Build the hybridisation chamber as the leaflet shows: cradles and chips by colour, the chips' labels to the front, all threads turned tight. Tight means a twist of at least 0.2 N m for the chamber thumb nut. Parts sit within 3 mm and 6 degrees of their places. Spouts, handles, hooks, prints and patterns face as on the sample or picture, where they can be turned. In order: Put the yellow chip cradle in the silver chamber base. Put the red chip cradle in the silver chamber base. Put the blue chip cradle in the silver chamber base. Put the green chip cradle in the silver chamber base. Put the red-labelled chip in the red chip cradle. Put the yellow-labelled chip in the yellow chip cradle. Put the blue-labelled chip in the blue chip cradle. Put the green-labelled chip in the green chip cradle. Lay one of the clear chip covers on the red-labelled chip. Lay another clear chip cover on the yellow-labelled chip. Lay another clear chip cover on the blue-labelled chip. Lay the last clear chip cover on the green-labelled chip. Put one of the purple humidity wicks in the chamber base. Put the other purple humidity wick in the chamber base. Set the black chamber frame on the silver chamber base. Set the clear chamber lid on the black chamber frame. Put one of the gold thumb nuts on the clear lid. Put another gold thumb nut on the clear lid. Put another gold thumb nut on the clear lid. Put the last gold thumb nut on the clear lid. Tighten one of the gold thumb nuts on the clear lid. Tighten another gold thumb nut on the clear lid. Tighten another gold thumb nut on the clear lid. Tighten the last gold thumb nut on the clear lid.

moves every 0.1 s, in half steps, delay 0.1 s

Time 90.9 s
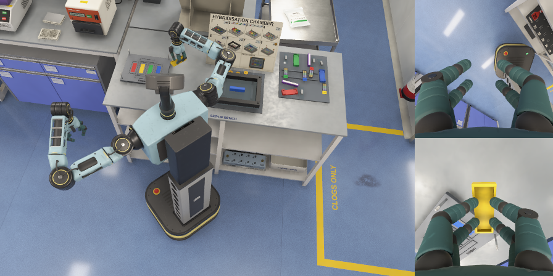C561 R463885595501600499564499423016t519485631i519516631m481516631r481485631e529845560 L346871459500600500580500560038t519527631i519473631m481473631r481527631e357836386

R369502491500440503500
R368500492500442503500
R368502492502444501500
R370506492502448501500
R375512493503452502500
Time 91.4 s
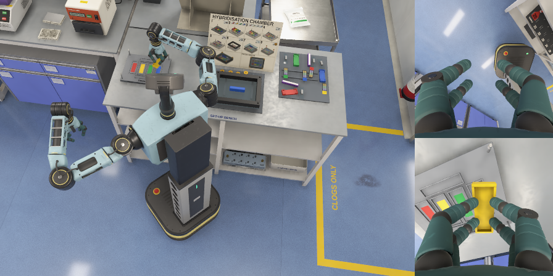C561 R434886594501600499591499458016t519485631i519516631m481516631r481485631e503845564 L346871459500600500580500560038t519527631i519473631m481473631r481527631e357836386

R391528495502460504500
R414544495502468504500
R447548497502480501500
R476544499502490501500
R496530502
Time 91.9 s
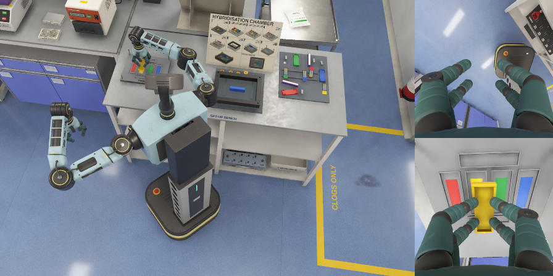C561 R412892592501600499599499486016t519485631i519516631m481516631r481485631e480844558 L346871459500600500580500560038t519527631i519473631m481473631r481527631e357836386

hold
hold
hold
hold
hold
hold
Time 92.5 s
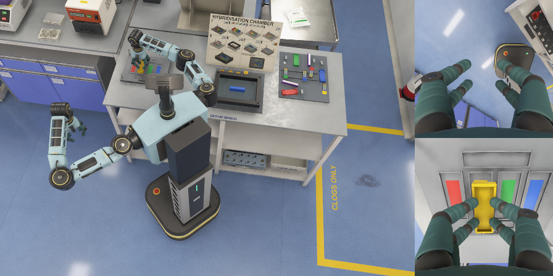C561 R411896592500600500599500487016t519485631i519516631m481516631r481485631e479845557 L346871459500600500580500560038t519527631i519473631m481473631r481527631e357836386

R507500500
hold
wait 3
R502500501
R499500504503500500500
R497502508
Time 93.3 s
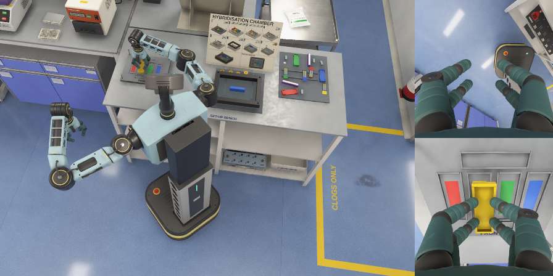C561 R411896593500600500599500487016t519485631i519516631m481516631r481485631e479846558 L346871459500600500580500560038t519527631i519473631m481473631r481527631e357836386

R496502509506500499500
R497506510
R497510508506500499500
R499512504504500501500
R502514501504500501500
